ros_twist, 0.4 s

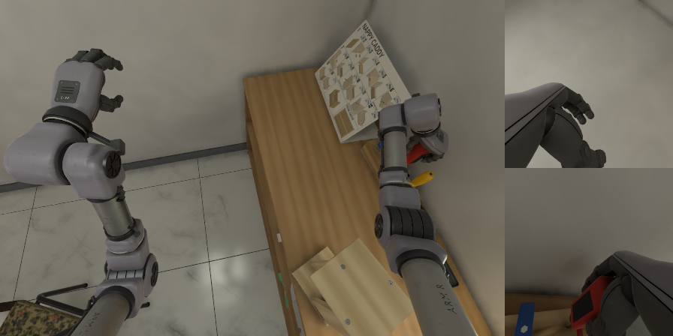R 579 -548 982, 7 -5 -100, -29 -96 3, 34, tips -4 20 122, 22 65 125, 5 74 127, -13 76 122, -32 64 110. L 581 295 1267, 74 4 -68, -68 9 -73, 50, tips 15 -14 124, 23 -79 126, 5 -79 125, -14 -80 122, -35 -80 109. Base. Head 0 66. Camera 219 0 1625, 41 0 -91, 0 -100 0

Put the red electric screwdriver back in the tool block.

right_twist: {linear: {x: -0.001, y: 0.000, z: -0.056}, angular: {x: 0.00, y: 0.00, z: 0.00}}
right_gripper: {position: 0.020}
right_thumb: {thumb_x: 0.000, thumb_y: 0.000, thumb_z: 0.000}
right_index: {index_x: 0.000, index_y: 0.000, index_z: 0.000}
right_middle: {middle_x: 0.000, middle_y: 0.000, middle_z: 0.000}
right_ring: {ring_x: 0.000, ring_y: 0.000, ring_z: 0.000}
right_little: {little_x: 0.000, little_y: 0.000, little_z: 0.000}
left_twist: {linear: {x: 0.000, y: 0.000, z: 0.000}, angular: {x: 0.00, y: 0.00, z: 0.00}}
left_gripper: {position: 0.049}
left_thumb: {thumb_x: 0.000, thumb_y: 0.000, thumb_z: 0.000}
left_index: {index_x: 0.000, index_y: 0.000, index_z: 0.000}
left_middle: {middle_x: 0.000, middle_y: 0.000, middle_z: 0.000}
left_ring: {ring_x: 0.000, ring_y: 0.000, ring_z: 0.000}
left_little: {little_x: 0.000, little_y: 0.000, little_z: 0.000}
cmd_vel: {linear: {x: 0.000, y: 0.000}, angular: {z: 0.000}}
head: {pan: 0.00, tilt: 0.00}
